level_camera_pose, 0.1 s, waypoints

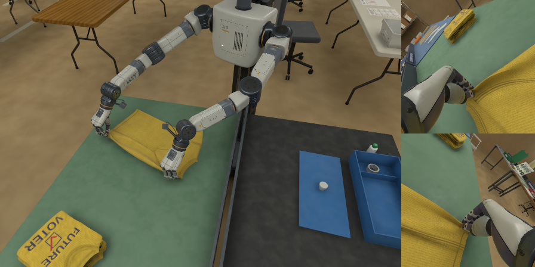R -481 934 921, 1 100 0, -61 1 -79, 0, tips 15 42 125, 22 53 126, 4 52 127, -12 47 122, -28 49 110. L -138 934 675, 0 100 0, 61 0 79, 0, tips 17 -39 126, 21 -53 126, 3 -50 126, -12 -47 122, -28 -49 110. Camera 1769, 0 71 70, 100 0 0
R380734480501600500439501421000t500500500i500500500m500500500r500500500l500500500 L465733419500600500561500579000t500500500i500500500m500500500r500500500l500500500

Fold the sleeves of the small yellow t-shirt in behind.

R379735479500600500439500420000t506544474i496475487m501486492r500501500 L465735418500600500560500580000t505454472i496528485m503514492
